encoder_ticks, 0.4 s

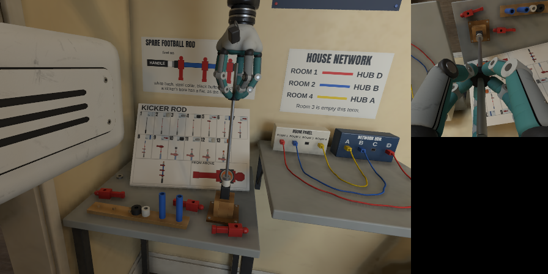R joints 15 26 104 0 50 -52, 570 -131 358, 0 0 -100, 79 61 0, 21, tips 0 -17 147, 18 -6 147, 12 16 146, -11 15 147, -17 -6 146. Torso joints 813. Base. Camera 15 -215 422, 92 25 -31, 28 -96 5
2213,2347,3226,2051,2621,1455,21,0,-17,147,18,-6,147,12,16,146,-11,15,147,-17,-6,146,813,0,0,2048

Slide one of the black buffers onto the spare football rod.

2214,2342,3223,2051,2630,1454,23,0,-18,147,19,-6,147,12,16,146,-11,16,147,-18,-5,146,813,0,0,2048
